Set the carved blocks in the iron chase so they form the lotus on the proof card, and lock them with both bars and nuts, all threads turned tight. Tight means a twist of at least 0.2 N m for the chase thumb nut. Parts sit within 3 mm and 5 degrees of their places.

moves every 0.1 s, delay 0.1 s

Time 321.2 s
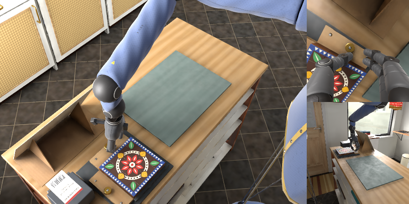C552 R465783421493599510517491598029t500474677i515525678m485525678e522654496

R485501499493500495500
R494502499493500496500
R499502498495500498500
hold
hold
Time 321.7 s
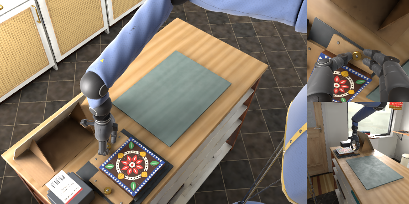C552 R459785419500600500517500599030t500473677i515525678m485525678e522657496

R500498499503500502500
R498496501506500504500
R490495504508500505500
R482496509508500505500
R487497518
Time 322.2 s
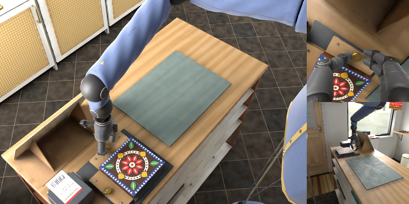C552 R457784420497600505517496598030t500473677i515525678m485526678e520655493

R500498525502500501500
R517499523
R528499513
R531499497
R527499482
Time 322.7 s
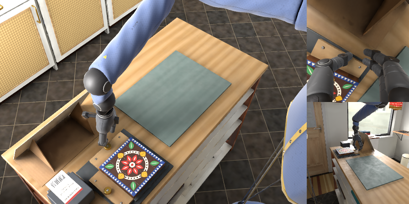C552 R459783431493599511518491598028t500474676i515525678m485525678e524653499

R512499471
R497500468t500497501
R485500480
R478499496
R474498505
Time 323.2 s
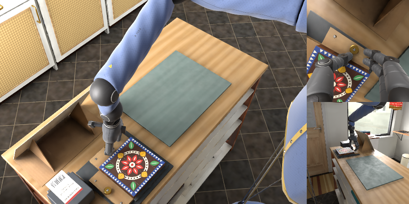C552 R462784420493599511517490598030t500473677i515525678m485525678e521654494

R474498509t500502499
R485498516t500504499
R499498523
R516498521
R528499512
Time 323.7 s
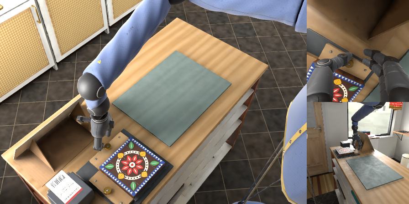C552 R453783427494599511517490598030t500473677i515525678m485525678e521654494

R531499497
R526500484t500498500
R512500472t500497501
R497500468e486502476
R485499480
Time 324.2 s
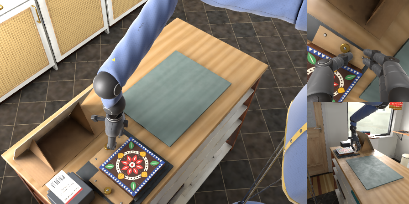C552 R465783425493599511517491598028t500474676i515525678m485525678e523654498

R477498497t500499500
R475498505
R475498509t500503499
R486499517
R499499523
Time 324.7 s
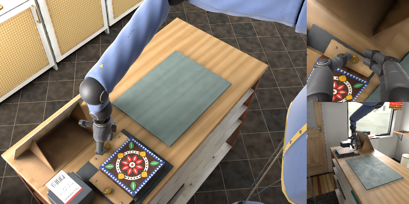C552 R455783421494599511517490598032t500470677i515525678m485525678e519654491

R516498521
R528498512
R531499498
R526500484t500498501
R512500472t500497501
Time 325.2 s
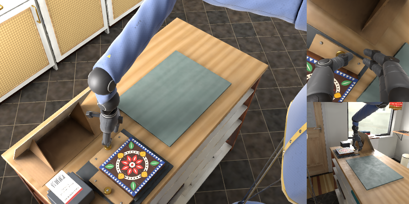C552 R462783430493599511517491598028t500475676i515525678m485525678e524653500

R497500468
R485499479
R478498496
R474498505
R474498509t500502499
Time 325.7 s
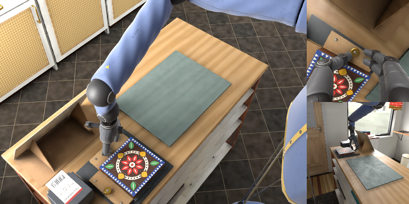C552 R460784420494599511517490598032t500471677i515525678m485525678e520654493

R485499517t500504499
R499499523
R516498521
R528498512
R531499497
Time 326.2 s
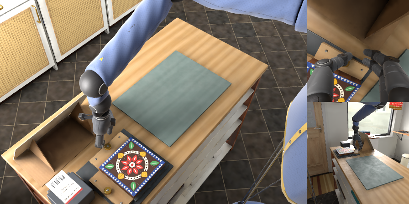C552 R455783429494599511517490598030t500473677i515525678m485525678e522653497

R526500483
R512499472t500497501
R497500468500500499500
R484500477497500498500t500497501
R478500491494500496500t500497501e497503493
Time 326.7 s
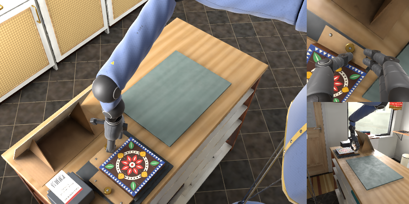C552 R464783421493599511517491598028t500474676i515525678m485525678e522655496

R484499499492500496500t500499500
R494499499493500496500
R500500498496500498500t500501500
Rt500501500
R501499498499500500500
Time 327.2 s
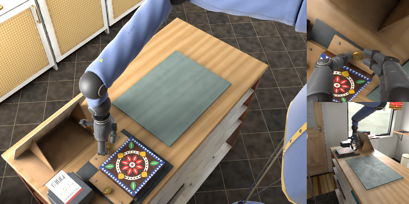C552 R458784419500600500517500599030t500472677i515525678m485525678e522656495

hold
hold
hold
hold
hold
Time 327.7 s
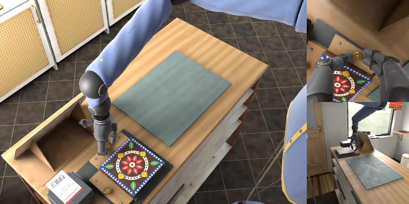C552 R458784419500600499517501599030t500473677i515525678m485525678e522657495

R501495499501495500500
R502492499501488500500t500501500m500499500
R502494497502477500500t500507498i500496499m500495499
R502497497504467500500t500503500i500498500m500497500
R502498497503463501500t500508497i500494498m500494498
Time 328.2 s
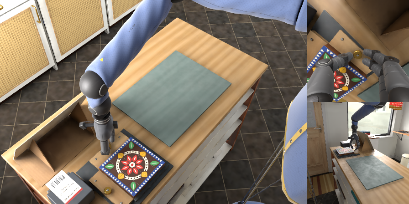C552 R458783419500600501498499600027t500475677i515524678m485524678e521653495

R502499499502463501500t500499500i500500501m500500501
R501501500501470500500t500498501m500501501
R501504499500478500500i500502501m500502501
R501503499500488500500
hold
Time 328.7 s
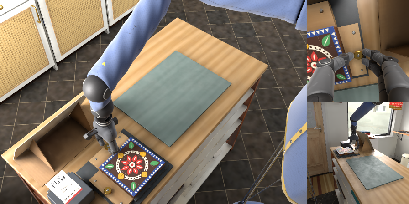C552 R459784419498600503441496581024t500476677i515523678m485522678e519647492

hold
hold
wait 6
R501500498t500505500i500496500m500495500
Ri500495500m500494500
Rt500506500i500495500
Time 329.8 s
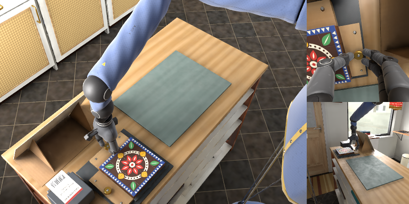C552 R459784418498600503440496580020t500478677i515521678m485520678e519647491

Rt500501500i500499500m500494500
Rm500494500
Rt500507497i500495498m500496498
Rt500518493i500487495m500489495
Rt500524489i500482493m500484492
R500498499500501500500
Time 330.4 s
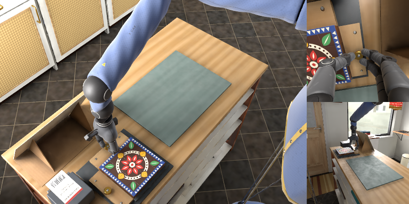C552 R459784418498600503440496580013t500481677i515519678m485515678e519647491

R500498498500508500500
R500498498500515500500t500523489i500482493m500484493
R500498498500518500500t500522490i500483493
R500498498500519500500t500521491i500484494m500485494
R500498498500519500500
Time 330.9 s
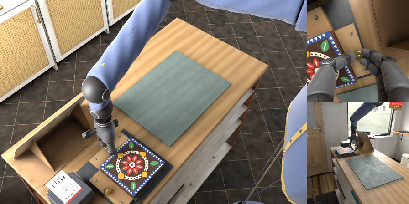C552 R459784418499600503456497590011t500482676i515518678m485515678e519650492

R500498498500519500500
R500498498500519500500t500524489i500481493m500482492
R500498498500519500500t500526487i500479492m500480491
R500498498500519500500t500529485i500477490m500477489
R500498499500518500500
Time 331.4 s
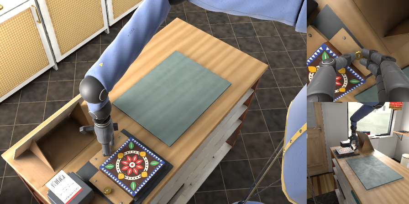C552 R459784418500600503493497600011t500483676i515518678m485515678e520654492

R500498499500514500500
R500498499500510500500
R501499499500498500500
hold
hold
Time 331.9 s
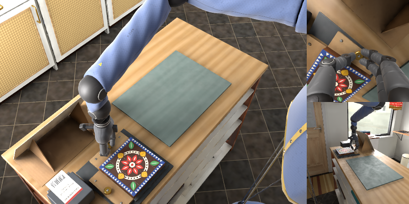C552 R459785418501600503505497600011t500483676i515517678m485515678e520656492

R501498499500501500500
hold
R501498499500502500500
R500498499501508500500
R500498499501514501500
R500498499500517501500
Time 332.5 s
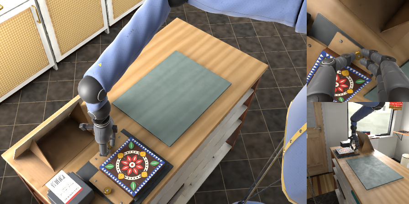C552 R458784418501600504512496599011t500483676i515517678m485515678e520656492

R500498499500517500500
R500498499500511500500
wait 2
Rt500522489i500483493m500482492
Rt500508497i500494498m500494498
Rt500499500i500501500m500501500
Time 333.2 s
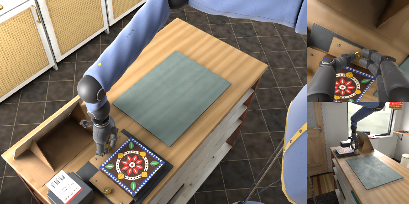C552 R458784418501600503529496595012t500482676i515517678m485516678e520658492

Rt500498500i500502500m500502500
Rt500497500i500503500m500502500
Rt500497500i500504500m500503500
Rt500496500i500505500m500505500
Ri500505500
Ri500502500
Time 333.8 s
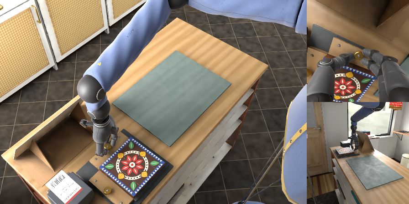C552 R458784418501600503530496595022t500477677i515522678m485521678e520658492

Ri500499500m500501500
hold
Ri500499500
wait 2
R501489500499500500500
R501479500497500501500
R502469500498500501500e500471507
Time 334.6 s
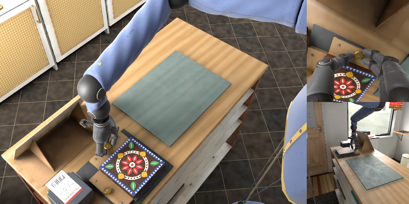C552 R458783418501600503531497595025t500475677i515523678m485523678e521657493

R505463497501500500500t500496500i500504500m500504500e494458498
R510458493t500488500i500513500m500512500
R520460491t500483500i500517500m500516500
R527461491499500499500t500487500
R532467491e503445503
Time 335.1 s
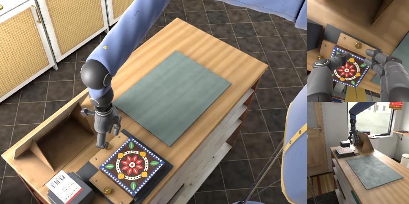C552 R463764416500600502531498595046t500465677i515533678m485533679e521641497

R528474492498500500500e502448500
R521478492e505473504
R513491495
hold
R499497500
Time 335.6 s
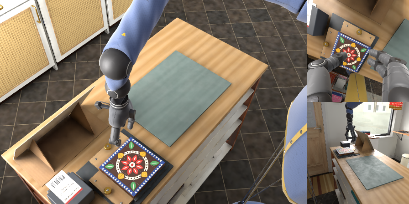C552 R475753413499600500531500595060t500458677i515541678m485540678e524625500

hold
hold
hold
R502498498
hold
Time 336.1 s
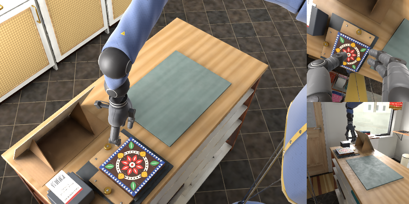C552 R475752413500600500531500595060t500458677i515541678m485540678e524624500

R501499498
hold
hold
hold
hold
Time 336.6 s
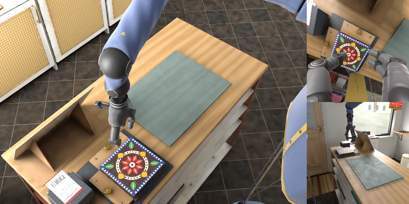C552 R475752413500600500531500595060t500458677i515541678m485540678e524624500

hold
hold
hold
hold
hold
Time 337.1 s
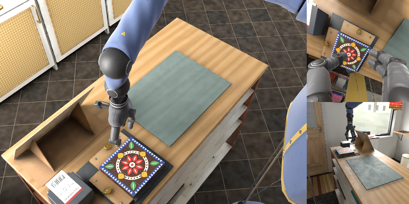C552 R475752413500600500531500595060t500458677i515541678m485540678e524624500

done
